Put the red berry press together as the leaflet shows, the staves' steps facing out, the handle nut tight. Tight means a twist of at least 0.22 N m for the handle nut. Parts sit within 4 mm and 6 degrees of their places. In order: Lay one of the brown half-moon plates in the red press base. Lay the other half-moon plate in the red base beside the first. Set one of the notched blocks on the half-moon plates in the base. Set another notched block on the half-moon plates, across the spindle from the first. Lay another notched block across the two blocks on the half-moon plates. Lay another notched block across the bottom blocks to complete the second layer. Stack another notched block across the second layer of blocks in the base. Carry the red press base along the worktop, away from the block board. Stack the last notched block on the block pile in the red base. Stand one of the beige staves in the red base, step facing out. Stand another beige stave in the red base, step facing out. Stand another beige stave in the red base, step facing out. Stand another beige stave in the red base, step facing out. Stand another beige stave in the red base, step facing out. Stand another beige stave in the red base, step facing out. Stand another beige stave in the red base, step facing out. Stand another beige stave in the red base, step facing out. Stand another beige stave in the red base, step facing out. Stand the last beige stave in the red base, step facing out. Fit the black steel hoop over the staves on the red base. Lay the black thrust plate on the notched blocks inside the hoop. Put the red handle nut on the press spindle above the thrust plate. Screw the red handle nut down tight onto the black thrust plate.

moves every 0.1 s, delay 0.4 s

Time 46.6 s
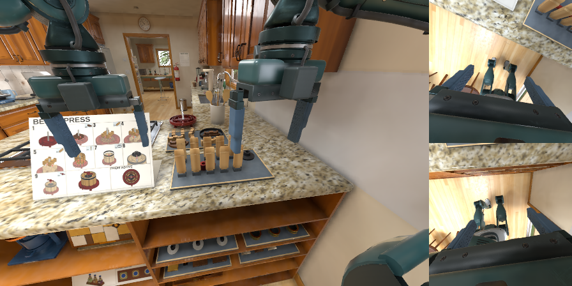C528 R518533302500600500595500531110e590495287 L445538307500600499595500530110e397494251

hold
R500498500 L500498500
R500492500e500492500 L500492500e500492500
R500483500e500483500 L500483500e500483500
R500476500e500477500 L500476500e500477500
R500473500e499477500 L500473500e501477500
R500476500e499478500 L500476500e501478500
R500479500e500479500 L500478500e500479500
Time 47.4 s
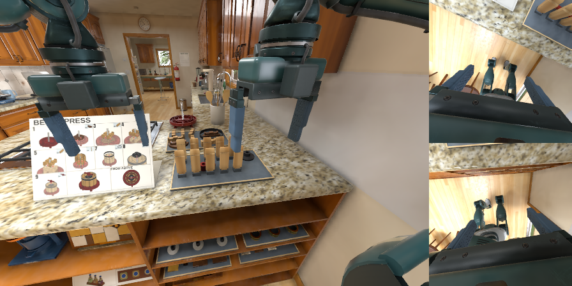C528 R518533302500600500595500531110e590496287 L445538307500600499595500530110e397496251

R500480500e500479500 L500480500e500479500
R500479500e500479500 L500480500e500479500
R500480500e500479500 L500480500e500479500
R500483500e501480500 L500483500e499480500
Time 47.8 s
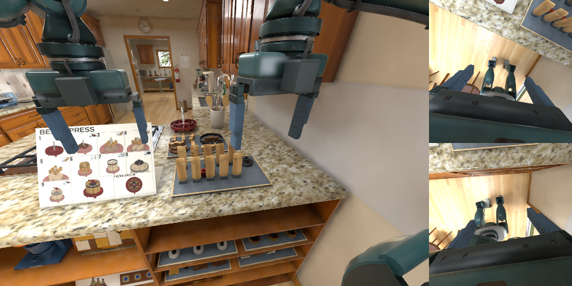C528 R518531302501600500595500532110e590496287 L445537307500600499595500530110e397495251

R500491500e501486501 L500490500e498486500
hold
R500500500
hold
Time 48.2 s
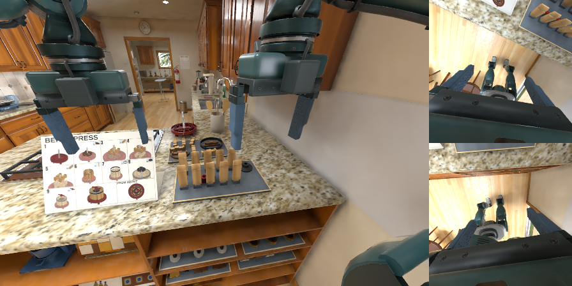C528 R518532302500600500595500531110e590496287 L445537307500600500595500530110e397495251

hold
hold
B500500502
L500500500 B502499509
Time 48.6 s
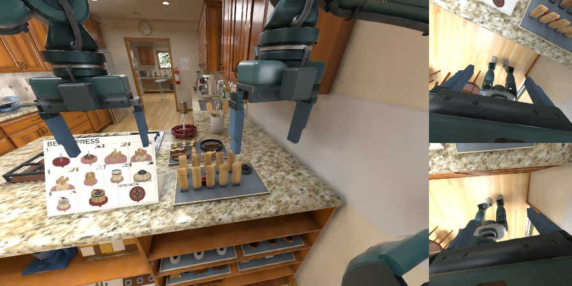C528 R518533302500600500595500531110e590495287 L445539307500600499595500530110e397495251

B504498519
B506496528
B508495537
B510494545
B511494553
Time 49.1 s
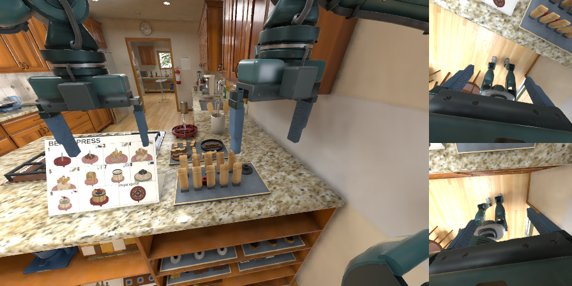C528 R518533302500600500595500531110e590495287 L445538307500600500595500530110e397495251

B512493560
B514493566
B516492572
B516491575
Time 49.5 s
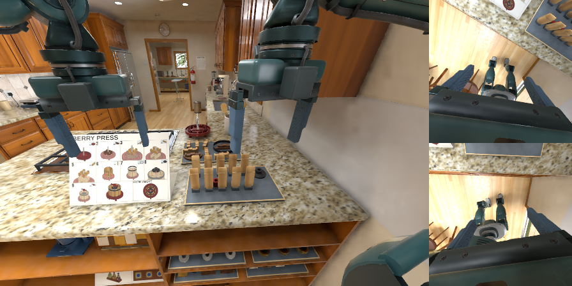C528 R518533302500600500595500531110e589495290 L445538307500600500595500530110e396495249

B517491580
B518491582
B518491583
B518491583
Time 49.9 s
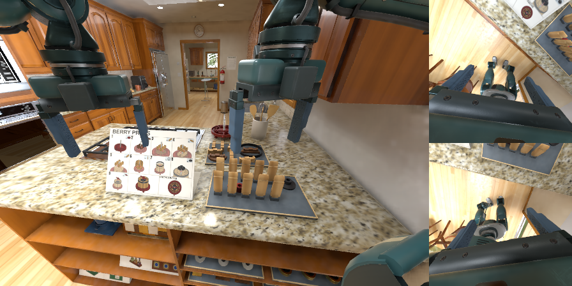C528 R518533302500600500595500531110e590495287 L445538307500600500595500530110e397495251

B517491582
B517491581
B516491578
B516492573
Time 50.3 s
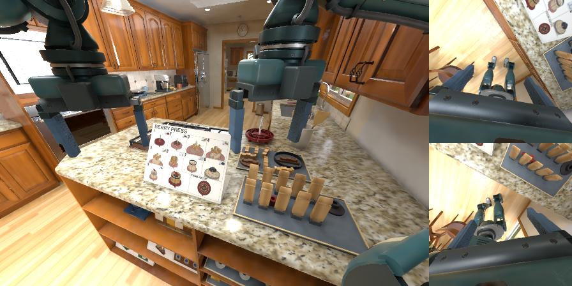C528 R518533302500600500595500531110e590495287 L445538307500600500595500530110e397495251

B515492567
B513493562
B511494555
B510494548
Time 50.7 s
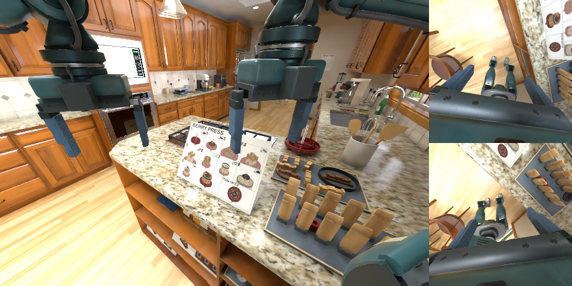C528 R518533302501600500595500531110e590495287 L445538307500600500595500530110e397495251

B509495540
B507496531
B504497522
B502498513
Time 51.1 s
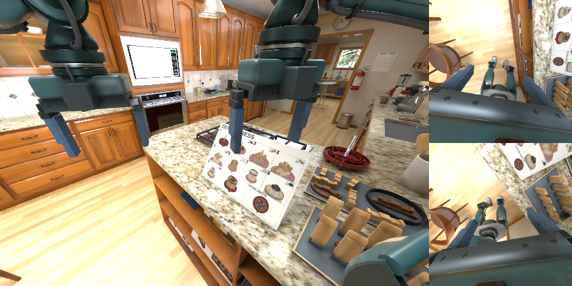C528 R518533302501600500595500531110e590495287 L445538307500600499595500530110e397495251

hold
hold
hold
hold
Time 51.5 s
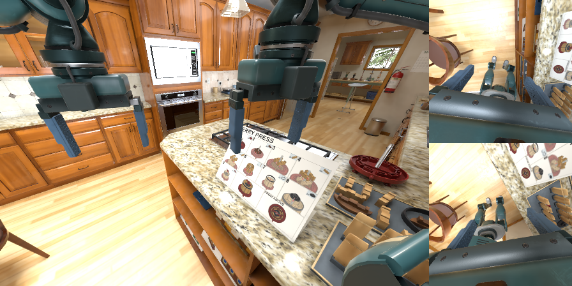C528 R518533302501600500595500531110e590495287 L445538307500600499595500530110e397494251

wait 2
R499500499499501501500
R498501498499503502500
R496501497498505502500
R495501496497506503500
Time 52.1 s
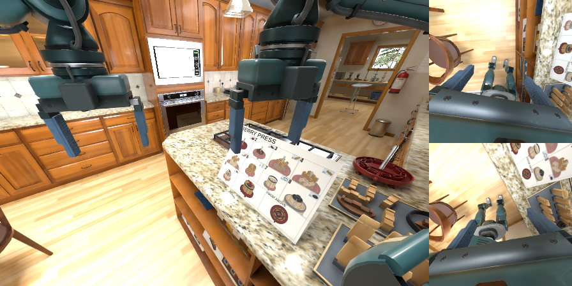C528 R518533302500600500595500531110e590495287 L445538307500600499595500530110e397495251

R493501496496508504500
R492501495495510505500
R490500493494511506500
R489500492493513507500
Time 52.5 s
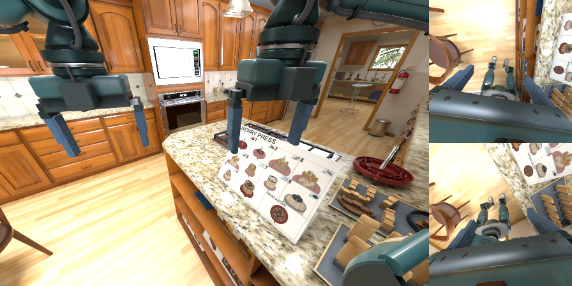C528 R517533301498600498596503526110e590495287 L445538307500600499595500530110e397495251

R488500491492515507500
R487499490490517507500
R486498490489519507500
R484496489487521507500
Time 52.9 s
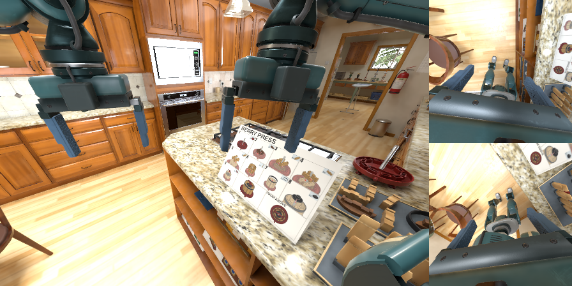C528 R513534299489599491599512511110e591496287 L445538307500600499595500530110e397495251

R483494489485521507500
R482493489483523507500
R482491490481524507500
R481488490479526507500
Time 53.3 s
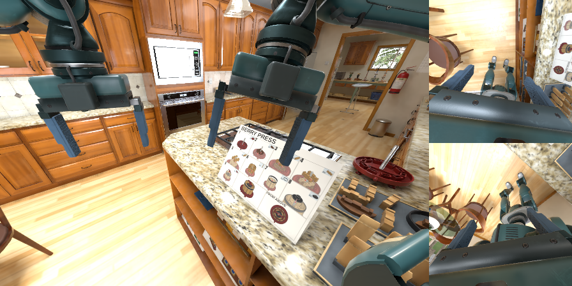C528 R507533295476595481596521483110e593498288 L445538307500600499595500530110e397494251

R481486491476527506500
R480483492473528505500
R480481495470528505500
R481478497468528504500
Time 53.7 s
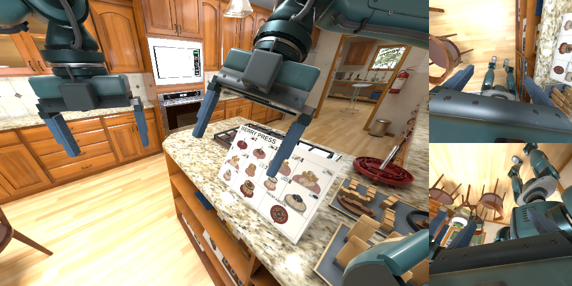C528 R499529290455584468578519441110e595500287 L445538307500600499595500530110e397494251

R482477500466528503500
R483475503463528503500
R485473506459528502500
R487472510457526502500
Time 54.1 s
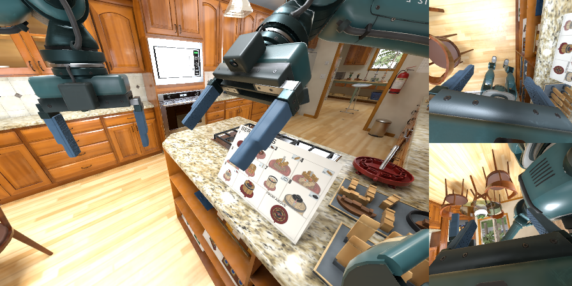C528 R491522287437567460550496414110e596501287 L445538307500600499595500530110e397495251

R488472515454525502500
R490473519452524501500
R493474523450522501500
R495475527448521502500
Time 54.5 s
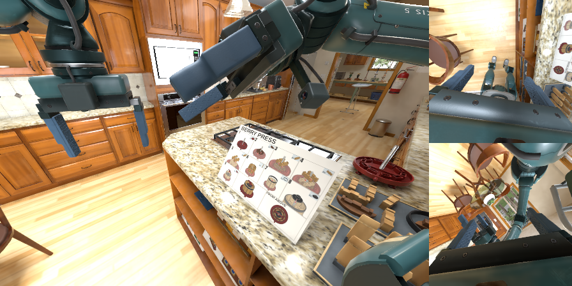C528 R484511289419542459515447416110e599503286 L445538307500600499595500530110e397495251

R498478532446520503500
R501482535445518504500e507510500
R504485538443516506500e507511501
R507489540442515507500e507510500
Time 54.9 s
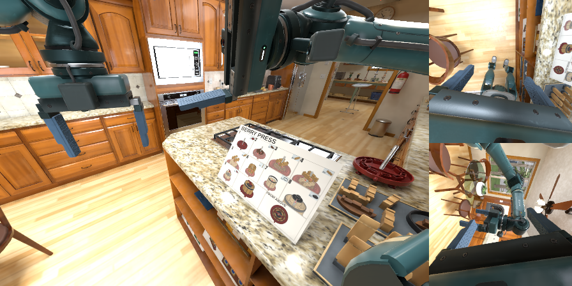C528 R480500298405514471495404472110e601505286 L445538307500600499595500530110e397495251

R510495542442514508500
R512500543441513510500
R515506544440513512500
R518510544441513514500
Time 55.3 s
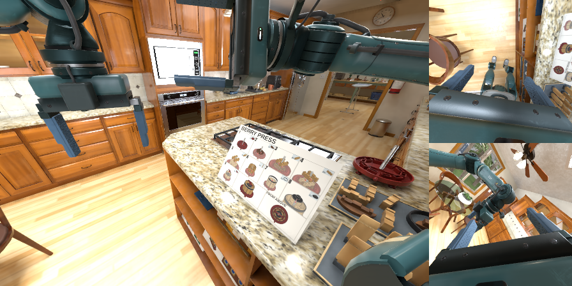C528 R481492313400492495504415552110e604509285 L445538307500600499595500530110e397495251

R520515543442512516500
R522521543441513518500e506511500
R525525542442514520500e505509499
R528527541442516522500e505508499
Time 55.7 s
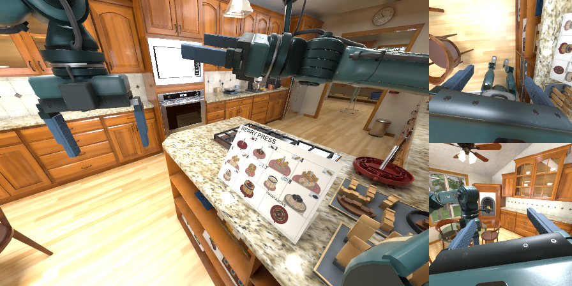C528 R488494334405486529530497595110e607512284 L445538307500600499595500530110e397495251

R532531541442517524500e505508499
R537536542442520526500e504507499
R545541544440525527500e503507500
R554544545441530526500e502506501
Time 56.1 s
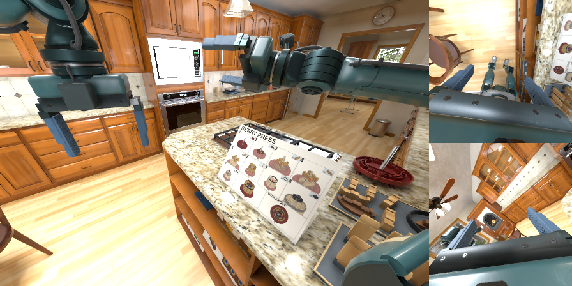C528 R497502349416496553536569563110e609516284 L445538307500600499595500530110e397495251

R562545543446533522500
R566542537456533515500
R565537528464530507500
R562532519470526501500
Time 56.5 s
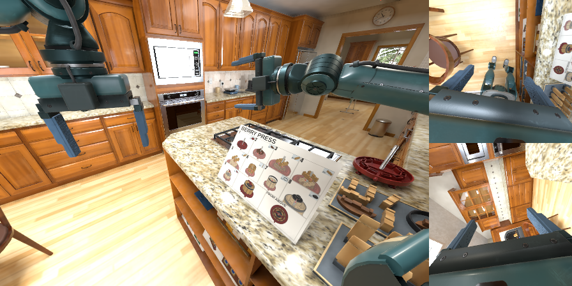C528 R514518367434523572508597477110e610519284 L445538307500600499595500530110e397495251

R560528512474522497500
R557524506477519495500
R553520500479517494500e496500506
R550518495480516494500e496501507
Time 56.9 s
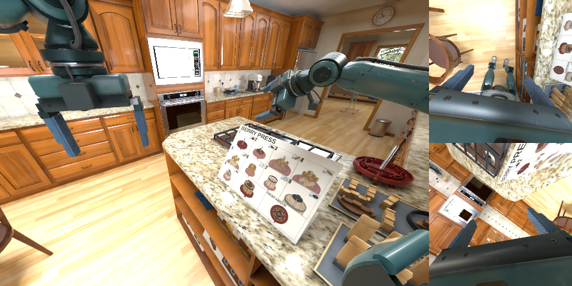C528 R541536381461558571467564430110e610520285 L445538307500600499595500530110e397494251

R546516491481515495500e496500506
R540512488482513496500e495498506
R535510486483511497500e496498504
R531508485484510497500e496499505
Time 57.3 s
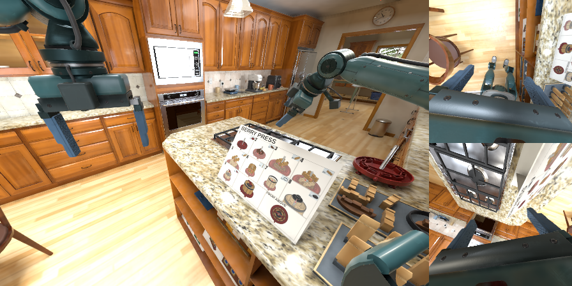C528 R565546383483582555450541424110e609520287 L445538307500600500595500530110e397495251

R527506484485509497500
R524505484486509498500
R520503484488508499500
R516502485489506500500
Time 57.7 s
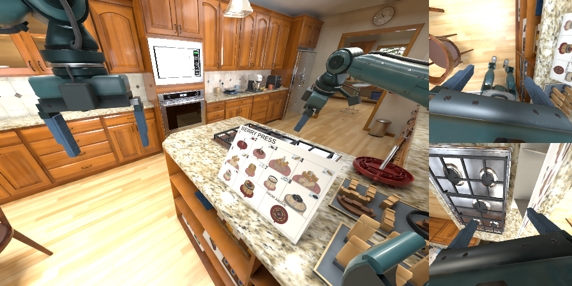C528 R582551377495594533437523426110e607520289 L445538307500600499595500530110e397495251

R513501487490505500500
R511501489491505500500
R509501490493504500500
R507500492495503500500
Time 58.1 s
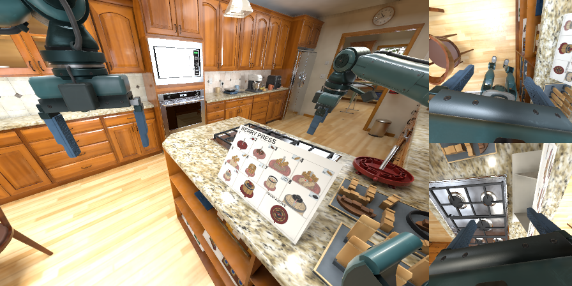C528 R592553369500599513428509432110e606519291 L445539307500600499595500530110e397495251

R505500494496502500500
hold
R501500499
hold
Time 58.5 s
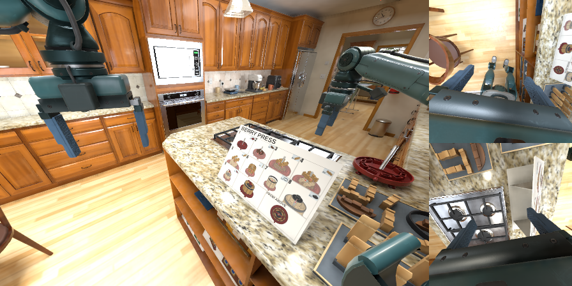C528 R596553365500600502424501436110e605519292 L445539307500600499595500530110e397495251

hold
hold
R505504498
R512510496499500499500
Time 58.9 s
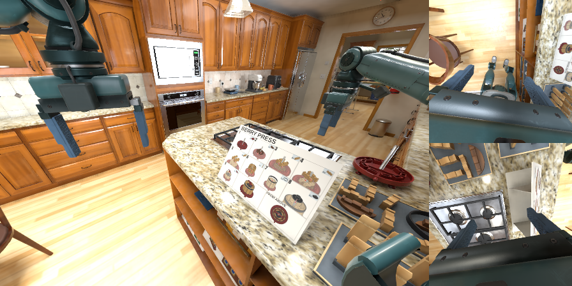C528 R597553364500600500423500436110e605519292 L445539307500600499595500530110e397495251

R520525492497500498500
R527539489495500496478
R531549487493501495500e513527495
R533553487492501493460e510527498
R533555486491500492462e507523499
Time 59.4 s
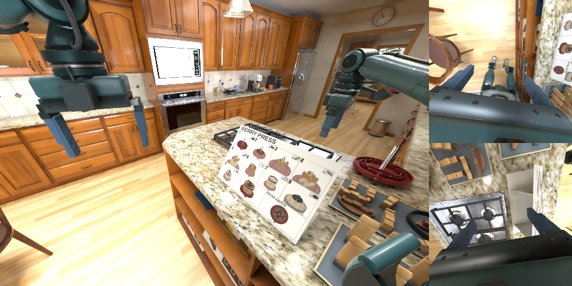C528 R599555363501600500423500436110e606520291 L445539307500600499595500530110e397495251

R532555486490500492460e504521500
R532555486490500492460
R531556487491500492500
R529555489493500493500e497517508
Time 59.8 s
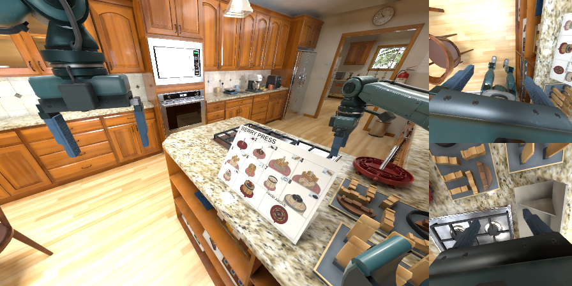C528 R612574358508599490422500437089e611530289 L445538307500600499595500530110e397495251

R525551490495500495500e497518508
R518540493497500497500
R511529496
R504514499
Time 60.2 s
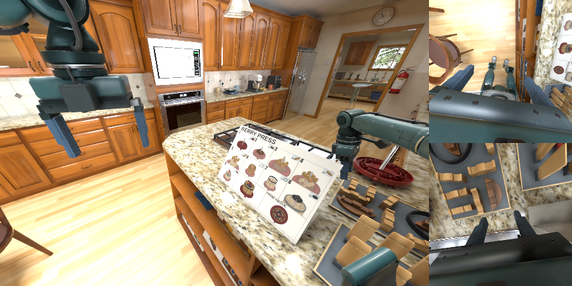C528 R625598352519595476423500437053e612538290 L445539307500600499595500530110e397495251

R501504500
hold
hold
R502507500
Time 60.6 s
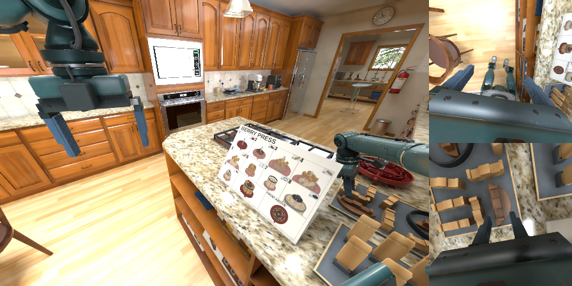C528 R633616348524592470423500437040e610544293 L445538307500600500595500530110e397495251

R504514501500501499500
R503517501
R502517501
R501515500
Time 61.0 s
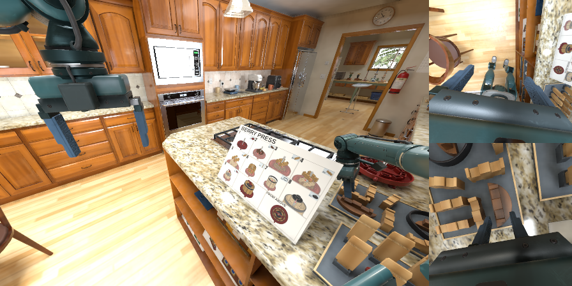C528 R634617349524593471423500437040e610544293 L445538307500600499595500530110e397495251

R500512500500500500471
R500507500
hold
hold
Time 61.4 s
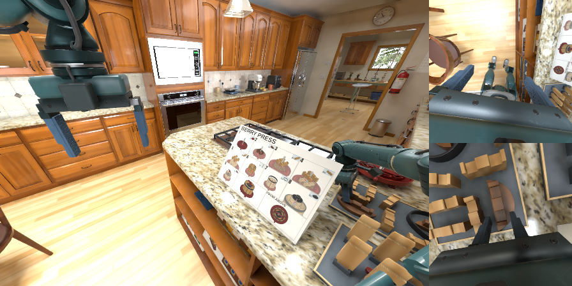C528 R635624349524592470422500437040e608546295 L445538307500600499595500530110e397495251

hold
hold
R500498500
R500489500
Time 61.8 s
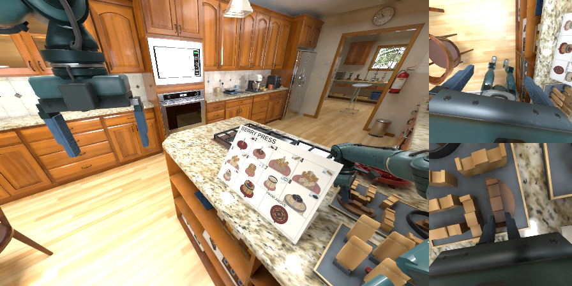C528 R635627349524592470422500438022e607548297 L445538307500600499595500530110e397495251

R500478499
R498465499
R496454499
R494444498
R491440496499499500500
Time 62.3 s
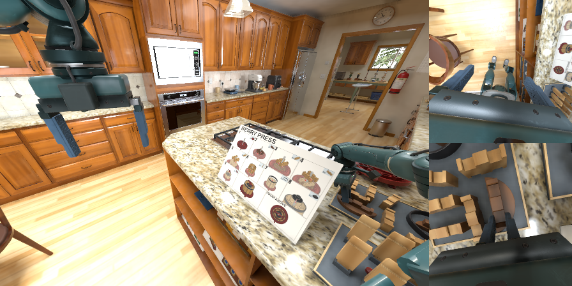C528 R635625349524592470422500437022e608547296 L445538307500600499595500530110e397495251

R487439496499494500500
R484441496499487500500
R484449497499473500500
R484457498500459500500
